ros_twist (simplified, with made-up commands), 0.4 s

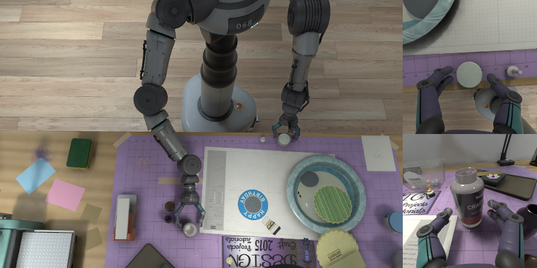R 515 -373 39, 87 -41 -26, -42 -91 0, 48, tips 0 -30 96, 8 29 97, -8 29 97. L 406 19 30, 40 -18 -90, -59 -80 -11, 46, tips 0 29 96, 8 -28 97, -8 -28 97. Camera 580 -367 979, -30 15 -94, 45 90 0

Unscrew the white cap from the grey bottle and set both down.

right_twist: {linear: {x: -0.099, y: 0.046, z: 0.075}, angular: {x: 0.00, y: 0.00, z: 0.00}}
right_gripper: {position: 0.058}
right_thumb: {thumb_x: 0.000, thumb_y: -0.014, thumb_z: 0.000}
right_index: {index_x: 0.000, index_y: 0.013, index_z: 0.000}
right_middle: {middle_x: 0.000, middle_y: 0.015, middle_z: 0.000}
left_twist: {linear: {x: -0.033, y: 0.015, z: 0.131}, angular: {x: 0.00, y: 0.00, z: 0.00}}
left_gripper: {position: 0.061}
left_thumb: {thumb_x: 0.000, thumb_y: 0.018, thumb_z: 0.000}
left_index: {index_x: 0.000, index_y: -0.020, index_z: 0.000}
left_middle: {middle_x: 0.000, middle_y: -0.020, middle_z: 0.000}
